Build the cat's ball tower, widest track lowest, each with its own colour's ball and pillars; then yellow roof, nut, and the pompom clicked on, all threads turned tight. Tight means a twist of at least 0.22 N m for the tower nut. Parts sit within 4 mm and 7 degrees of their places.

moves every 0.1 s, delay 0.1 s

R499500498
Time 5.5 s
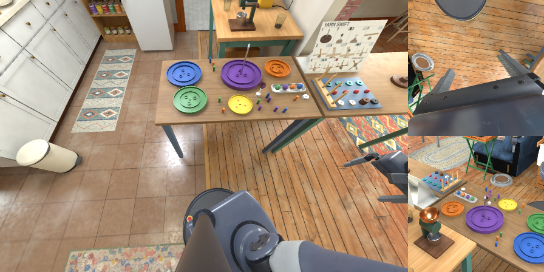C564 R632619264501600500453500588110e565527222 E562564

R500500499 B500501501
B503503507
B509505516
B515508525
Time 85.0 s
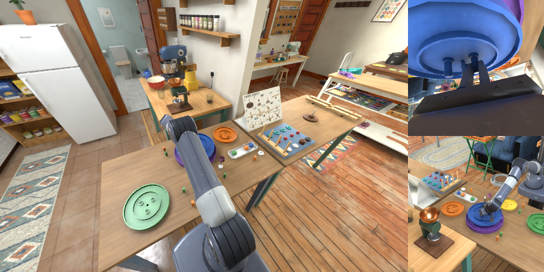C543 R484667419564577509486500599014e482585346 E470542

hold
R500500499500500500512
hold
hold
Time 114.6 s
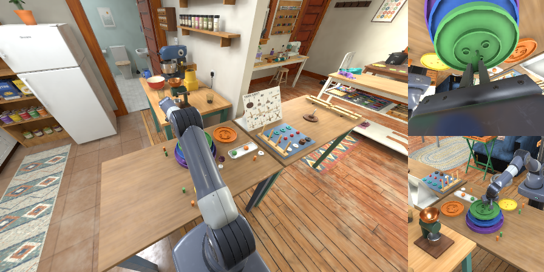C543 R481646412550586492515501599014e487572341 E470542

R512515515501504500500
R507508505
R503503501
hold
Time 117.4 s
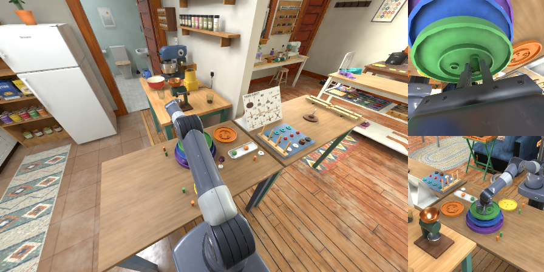C543 R484656418549587489521500598026e487585349 E470542

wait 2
R496490500
R491481501
R485478500500498500500
R479481498500494500500
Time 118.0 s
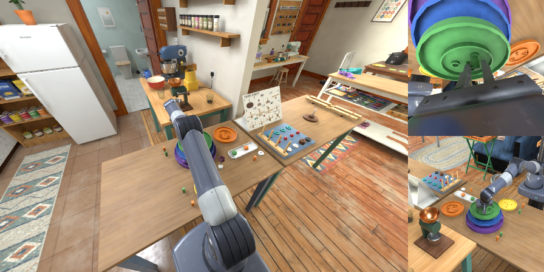C543 R482652418549587489522500598026e486585349 E470542

R467493492500488500500
R457507486500483500503
R450519482500479500500
R448525480500477501500
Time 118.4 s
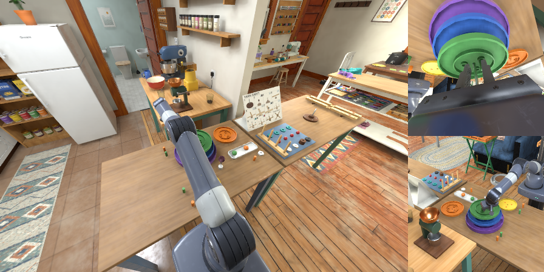C543 R468649415550586497505500600027e479584344 E470542

R449529480500477501500
R451531481501477500500
R457534483500479500500
R464535485500482501500
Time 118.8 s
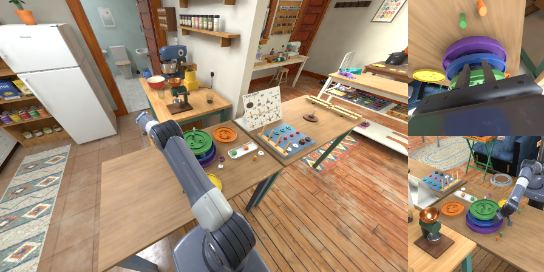C543 R446661407548586515471500596029e468584337 E470542

R479529492500489501500
R492521496500494501500
R499511500
hold
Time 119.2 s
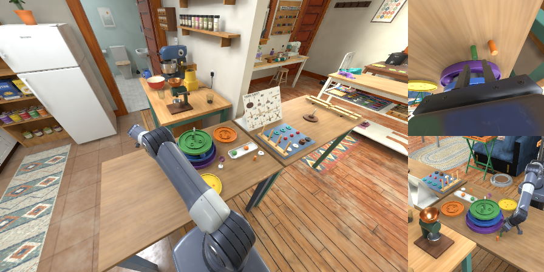C543 R435674404545586523454500589029e462589334 E470542

hold
hold
hold
R503509500
R505518501
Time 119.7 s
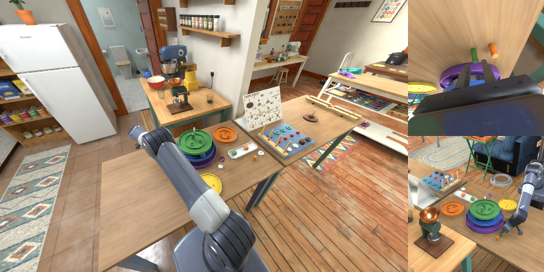C543 R435675404544587524453500588029e462589334 E470542

R506520502
R506515502
R504509501
hold
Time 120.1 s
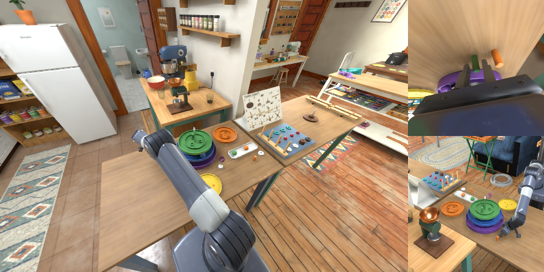C543 R437683404544587523453500588029e461593336 E470542

hold
R501499499500500500471
hold
hold
hold
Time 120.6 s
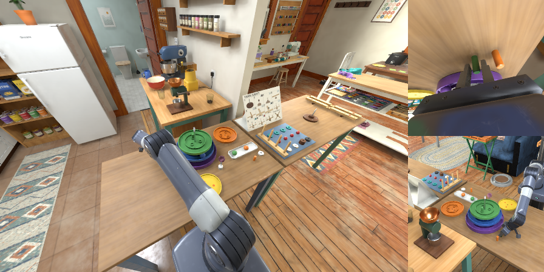C543 R437684404544587523453500588020e461593336 E470542

hold
hold
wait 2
R501490500
R502479500
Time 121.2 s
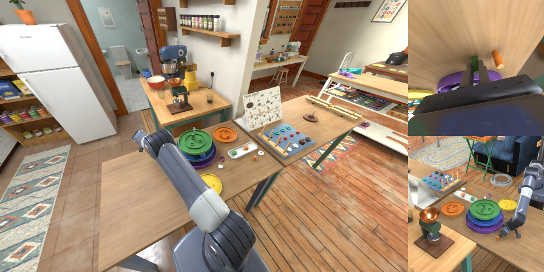C543 R437683404544587523453500588014e461593336 E470542

R508465498500498500500
R515454496500496500500
R523448495500494501500
R531451495499492501500
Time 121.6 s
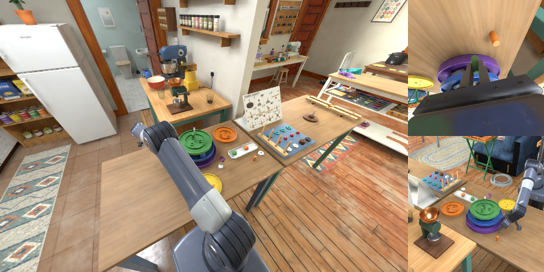C543 R441667404543587525450500586014e465582333 E470542

R540454495499490500500
R547460496500489500500
R552471498500488500500
R557480501500489500500
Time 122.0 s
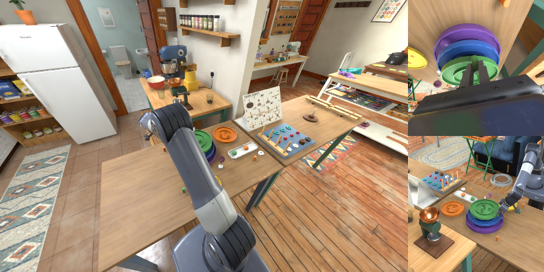C543 R459649402538587531437499577014e479561325 E470542

R554494503500490499500
R547504505500492499500
R533511505500495500500
R519512504
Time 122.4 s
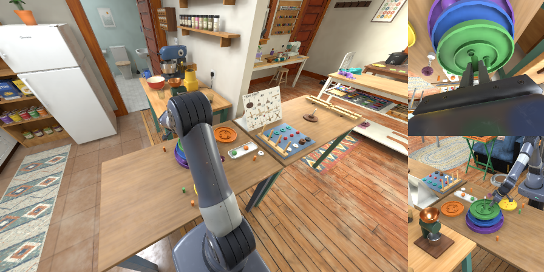C543 R480648404534587536427500568014e492550321 E470542

R508508502
hold
hold
hold
R499502500
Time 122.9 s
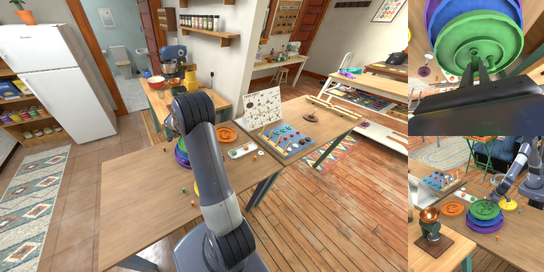C543 R483651405533587537426500567014e494551322 E470542

R499504500
R499506500
R500506500
R500506500
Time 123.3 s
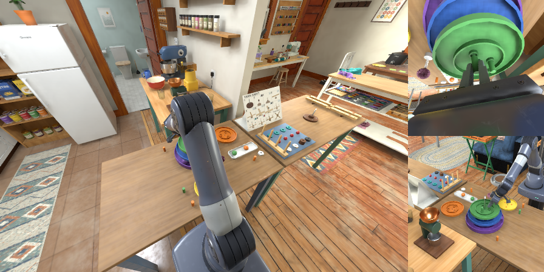C543 R483653405533587536426500567014e494551323 E470542

R501506499
R501505499
R501504499
hold
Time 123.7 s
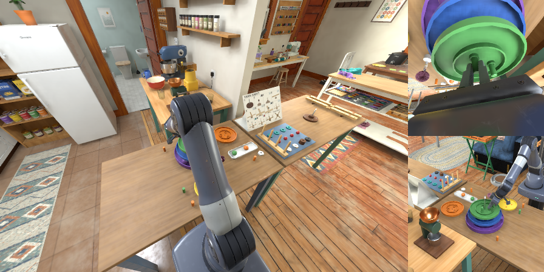C543 R483656405533587537426500567014e493553324 E470542

hold
R501500499500500500512
hold
hold
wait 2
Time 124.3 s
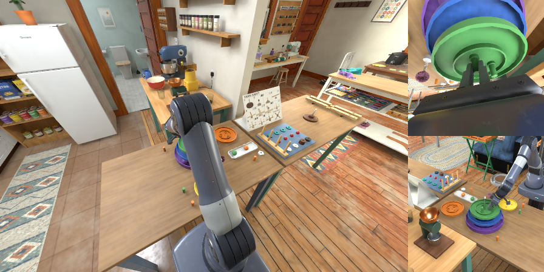C543 R483656405534587537426500567014e493553325 E470542

hold
R500499500
hold
hold
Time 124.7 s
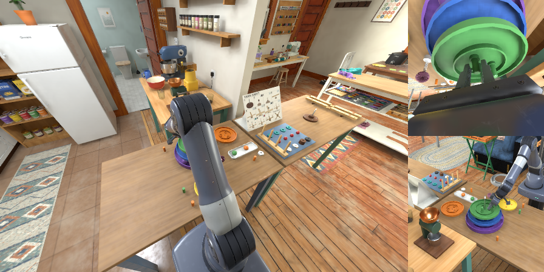C543 R483656405534587537426500567026e493553325 E470542

hold
R499492497
R496484494
R495481491
R495483488501499500500
